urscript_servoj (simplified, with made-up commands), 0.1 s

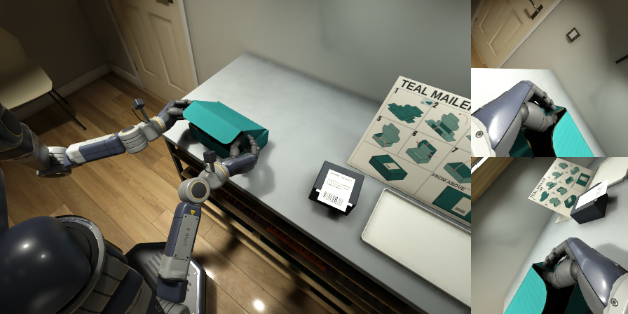R joints 72 11 -98 109 -41 -41 144, 556 -109 943, 82 57 -9, 55 -82 -16, 5, tips 13 35 124, 22 52 124, 5 58 126, -13 57 122, -26 52 109. L joints 67 25 -102 110 -41 -50 159, 555 115 944, 82 -56 -8, -54 -82 15, 7, tips 14 -33 125, 21 -52 125, 4 -58 128, -12 -55 121, -27 -50 109. Torso joints 530. Base. Camera 185 -419 1505, 43 41 -80, 67 -74 -3
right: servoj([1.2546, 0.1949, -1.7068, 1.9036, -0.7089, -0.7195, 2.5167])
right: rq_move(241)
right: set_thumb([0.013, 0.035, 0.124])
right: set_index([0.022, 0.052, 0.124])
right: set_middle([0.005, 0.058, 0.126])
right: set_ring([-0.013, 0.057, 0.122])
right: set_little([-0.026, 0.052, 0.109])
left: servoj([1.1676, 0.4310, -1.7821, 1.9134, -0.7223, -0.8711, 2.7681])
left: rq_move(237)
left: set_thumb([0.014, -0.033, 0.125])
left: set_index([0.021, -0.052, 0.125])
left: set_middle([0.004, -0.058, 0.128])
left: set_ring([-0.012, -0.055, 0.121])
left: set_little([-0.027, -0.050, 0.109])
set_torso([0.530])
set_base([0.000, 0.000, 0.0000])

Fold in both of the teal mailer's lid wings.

right: servoj([1.2444, 0.2023, -1.7025, 1.8977, -0.6735, -0.7087, 2.5015])
right: rq_move(236)
right: set_thumb([0.012, 0.033, 0.123])
right: set_index([0.022, 0.053, 0.123])
right: set_middle([0.005, 0.060, 0.125])
right: set_ring([-0.013, 0.060, 0.122])
right: set_little([-0.028, 0.054, 0.109])
left: servoj([1.1708, 0.4461, -1.7891, 1.9107, -0.6848, -0.8527, 2.7624])
left: rq_move(232)
left: set_thumb([0.012, -0.031, 0.125])
left: set_index([0.021, -0.053, 0.125])
left: set_middle([0.003, -0.060, 0.128])
left: set_ring([-0.012, -0.057, 0.121])
left: set_little([-0.027, -0.053, 0.109])
set_base([0.000, 0.000, -0.0002])
